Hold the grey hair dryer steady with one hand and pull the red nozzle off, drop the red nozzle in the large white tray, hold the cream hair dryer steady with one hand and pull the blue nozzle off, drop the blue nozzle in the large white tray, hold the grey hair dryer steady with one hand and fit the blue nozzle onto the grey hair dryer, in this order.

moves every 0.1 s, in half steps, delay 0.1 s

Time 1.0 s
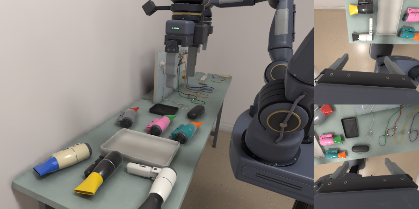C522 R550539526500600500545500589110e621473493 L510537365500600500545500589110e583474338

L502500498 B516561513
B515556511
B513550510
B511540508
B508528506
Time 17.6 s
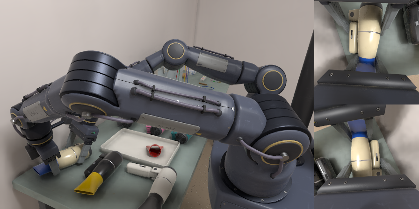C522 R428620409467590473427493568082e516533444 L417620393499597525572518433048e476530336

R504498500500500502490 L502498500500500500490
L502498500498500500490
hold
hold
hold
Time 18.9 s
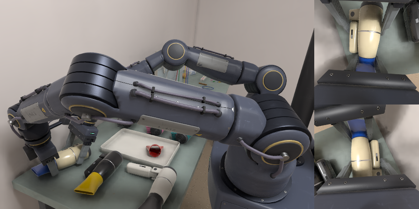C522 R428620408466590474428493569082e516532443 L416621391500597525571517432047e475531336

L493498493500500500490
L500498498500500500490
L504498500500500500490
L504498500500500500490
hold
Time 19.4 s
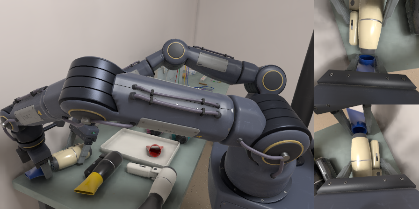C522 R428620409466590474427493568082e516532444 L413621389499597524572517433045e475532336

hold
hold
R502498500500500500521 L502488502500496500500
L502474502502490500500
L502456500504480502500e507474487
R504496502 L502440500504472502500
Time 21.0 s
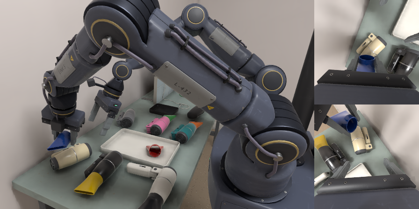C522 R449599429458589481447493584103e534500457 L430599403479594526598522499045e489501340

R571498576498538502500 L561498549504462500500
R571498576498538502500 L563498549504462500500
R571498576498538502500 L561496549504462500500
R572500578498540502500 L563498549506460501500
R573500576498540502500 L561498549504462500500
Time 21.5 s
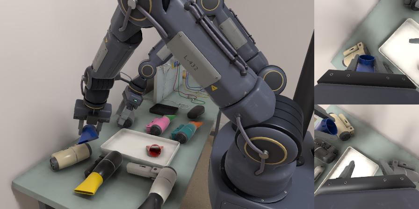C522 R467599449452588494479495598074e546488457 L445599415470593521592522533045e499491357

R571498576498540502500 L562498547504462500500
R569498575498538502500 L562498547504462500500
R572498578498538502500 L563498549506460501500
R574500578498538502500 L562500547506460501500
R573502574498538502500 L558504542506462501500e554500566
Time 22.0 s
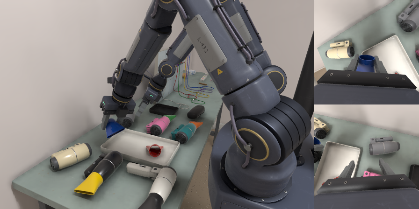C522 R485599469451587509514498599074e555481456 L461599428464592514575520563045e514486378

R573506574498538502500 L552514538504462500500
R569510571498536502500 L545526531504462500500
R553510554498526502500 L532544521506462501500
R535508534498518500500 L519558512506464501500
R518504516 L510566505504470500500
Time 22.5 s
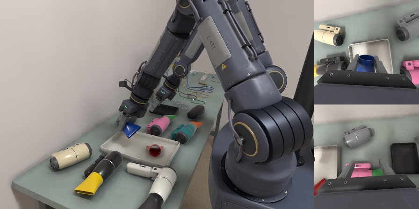C522 R500601484454586519540501592074e559480459 L471608435460592505549517585045e525492396

L504562498504478500500
R502498498502500500500 L502546496
L502526496502496500529
L500510498
L500504500
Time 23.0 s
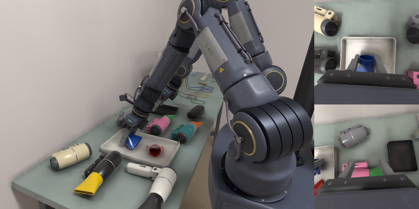C522 R501601485454586520541500591074e559480459 L471619435460591502540515590045e527499404

hold
hold
hold
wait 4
R500498496 L500500496
hold
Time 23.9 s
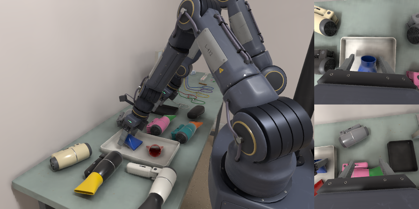C522 R501601485454586520541500591074e559480458 L471619435460591503540515590074e526500404

hold
L500498496
R500498498
L502496498
L506486499
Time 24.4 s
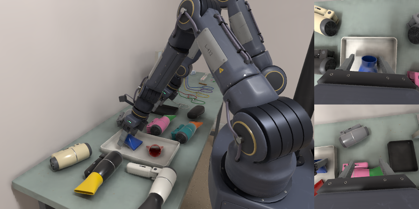C522 R501601485454586520541500591074e559480458 L471619435460591502540515590074e526500404

L514470497
L524442496
R500498496 L531422495500502500500
R495498485 L512418485500512498500
R489498471 L483430472502522498500
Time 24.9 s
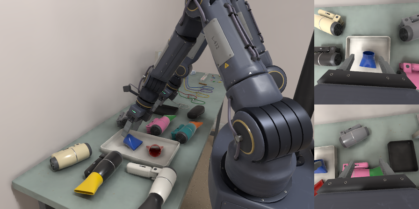C522 R500601484454586520541500591074e558480457 L476604434460592504544515589074e530489394

R475496445 L448458462502530496500
R468494422 L430482461504534496529
R461492410 L420496458504536496500
R460492403 L420498458504536496500
R458492403 L422498458504536496500
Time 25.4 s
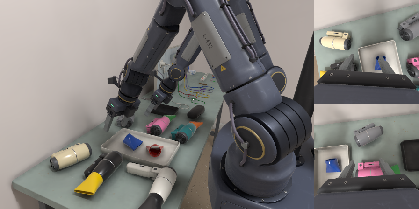C522 R492600465454586520541500591074e553480437 L458599424466592518568511573074e511486373

R460494403 L424500460504536496500
R459498407 L426500460504536496500
R459504405 L426502458504538496500
R463518412 L434504459504536498500
R466528418 L440506462504534498500
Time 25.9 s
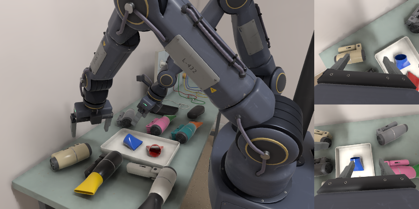C522 R481601441454586521541500591074e550487412 L439600414477593530588506547103e492497348

R478528443 L459504472504524498500
R486520464 L474502481502516498500
R496510483 L491498493
hold
L502498502500500502500
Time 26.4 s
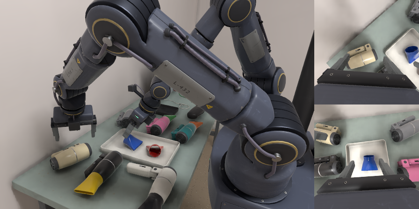C522 R477606432454586521541500591074e548492404 L432600409483592535593504535103e487504340

hold
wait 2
L504498500
hold
R504498504
hold
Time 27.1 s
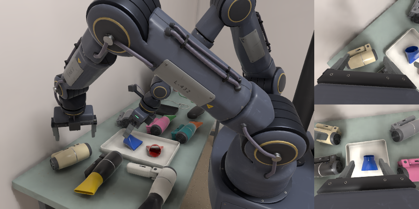C522 R477606432454586521541500591074e548492404 L432600409482592535593505535103e488503341

hold
hold
R501506506500502500500
R497516510
R492530515500504500500
R488542521500504500500
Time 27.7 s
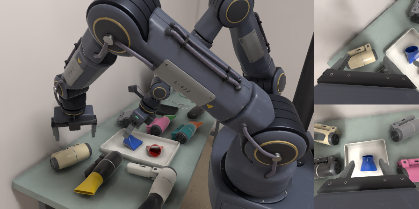C522 R476608433454586521542500591074e545494405 L432600409482592535593505535103e488503341

R484550520
R480546516
R483532510
R489522505500500500460 L502498500
R496510504500500500460
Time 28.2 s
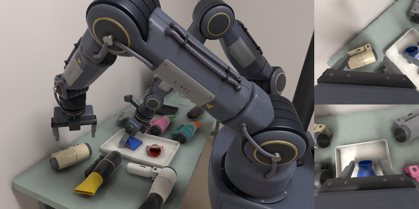C522 R471619437455587522543500590074e536502407 L432600409482592535593505535103e488503341

R500504502500500500460
hold
R502498500500500500460
R502498500500500500460
R502498500500500500490
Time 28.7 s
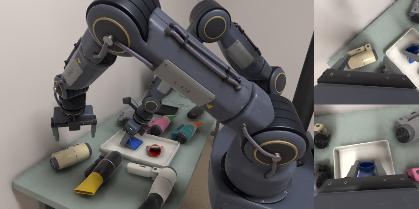C522 R471620438455587522543499590044e535503408 L432600409482592535593505535103e488504341

R502498500500500500490
R502498502500500502490
hold
hold
R504498500
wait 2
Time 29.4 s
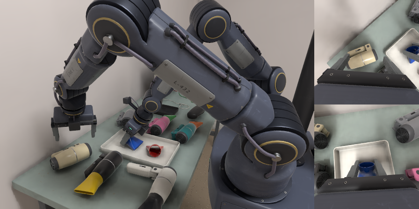C522 R471620438455586522543500590044e535503408 L432600409482592535593505535103e488504341

hold
R502484500500496498500
R502466500500490498500
R502438500500480496500
R502420502503470494500
R501418510503464494500
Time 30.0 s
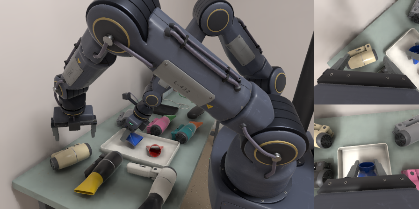C522 R471611437455587518534498594044e541493415 L432600409482592535593505535103e488504341

R500438520503464494500
R499458532505464492500
R500476540505464492500
R499488548503462494500
R499496552503462494500
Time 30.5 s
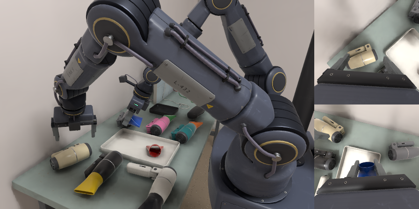C522 R470599444456590506501493600044e545485439 L432600409482592535593505535103e487504340

R498500554503462494500
R498498554503462494500 L504498502500502500500
R500498554503464494500 L509498513
R500500554505464494500 L517498530500506500500
R500500554505462494500 L530496557502510498500
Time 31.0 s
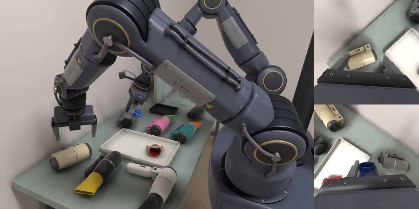C522 R470599458461592495468492594044e547489463 L433600411483592535594505534103e487504342

R498498554503462492500 L540496582502514498500
R500498554503462492500 L546496597502518498500
R501500552505464494500 L550496600502518498500
R501500552505464494500 L550496598502518498500
R501500552505462494500 L550494602502518498500
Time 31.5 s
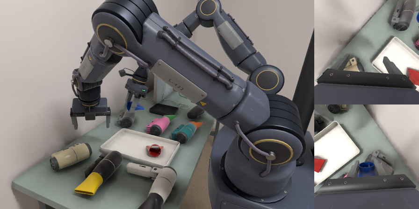C522 R469600472470594487438491578044e549497478 L443600433489592538598503521103e486506355

R500500554503462494500 L550496602502518498500e494528562
R500500554503464494500 L550496600502518498500
R500500554505464492500 L550500600502518498500
R501502552505464492500 L548504599504518498500
R501504550505462494500 L547516593504518500500
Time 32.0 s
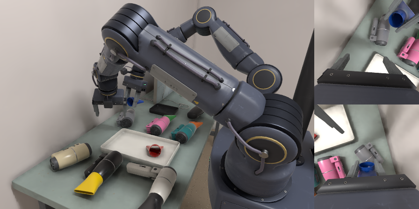C522 R469600487481596481415494553044e548506487 L456600459498591541600500505103e486514372

R501508552505462494500 L544524585502516500500
R501510550505462494500 L534526564502512500500
R501514548505464494500 L518518536502506500500
R501516544505466494500 L509508513
R502516540505468494500 L504500502500502500500
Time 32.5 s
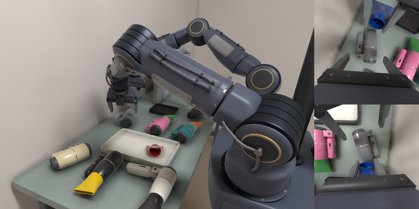C522 R469603500493598480402497522044e543517491 L464605476502591542600500494103e488521383

R501514530503474494500
R502510518502482496500 L500498498
R501504506
R502498502
hold
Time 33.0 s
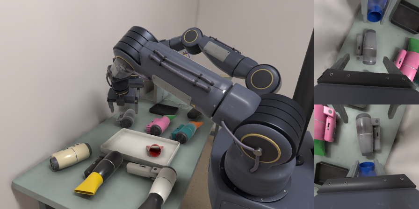C522 R469606506499598481400500505044e540523491 L464605477503591542600500494103e488522384

hold
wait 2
R500498496
R501498494
R501498494
hold
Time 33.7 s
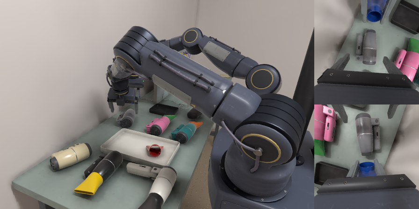C522 R469606506499598481400500506044e540523491 L464605477503591542600500494103e488522384

hold
R500506496500498500500 L502506500
R500516496 L501516506
R500532496 L501532512502498500500
R500544498502498500500 L502544518
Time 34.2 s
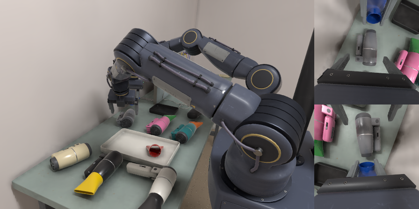C522 R469609506500598481400501505044e539525491 L464609478502591542600500494103e488524385

R500552496 L502550520500498500500
R500550496502498500500 L502548520500498500500
R500538496502498502500 L503538514
R500522496 L503524508502498500460
R500508498 L502510504502498500460
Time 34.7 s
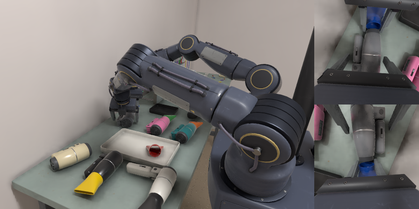C522 R468621505499598482400500503044e537531492 L465620483502591542600500496103e489533391

R502502498 L500502502500500500460
hold
L502498498500500500460
L502498498500500500460
L502498498500500500490
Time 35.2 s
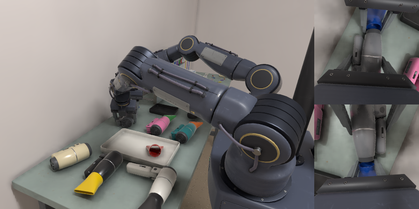C522 R468621505499598482400500503044e537531492 L464620483502591542600500496082e489534392

L502498498502500500490
L502498496502500500490
hold
L500498498
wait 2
R501498494
R501498490502500500500
R502498484504500500500
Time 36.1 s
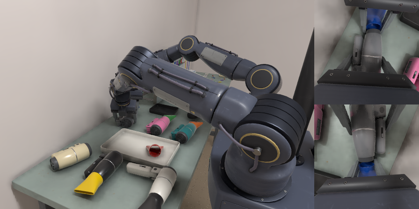C522 R468621505499598482400500503044e537531491 L464620483502591542600500496082e489534392

R502498480
R502498478502502498500
R502498480
R502498484500500500500
R501498486
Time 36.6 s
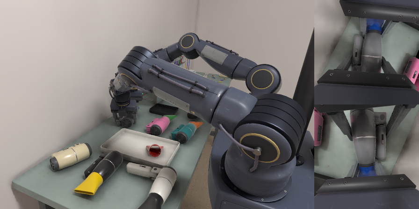C522 R469621501500599485400500504044e537528490 L464620483502591542600500495082e489534391

hold
R501498488
hold
hold
R501498488498498500537
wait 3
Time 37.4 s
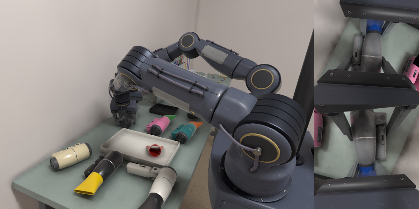C522 R469621501499599485400500504044e537528490 L464620483502591542600500495082e489534391

hold
hold
hold
hold
R500498496500498502500
R501498506502498504500
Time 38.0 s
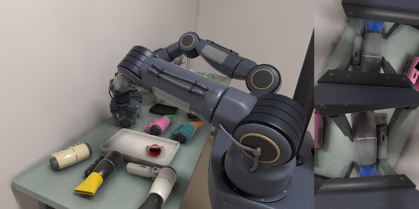C522 R468621501499599485400500504081e537528490 L464620483502591542600500497082e489534391

R501494526505500509500
R503492551509500515500
R504490563512500517500
R503490569512502519500
R502490557510502517500
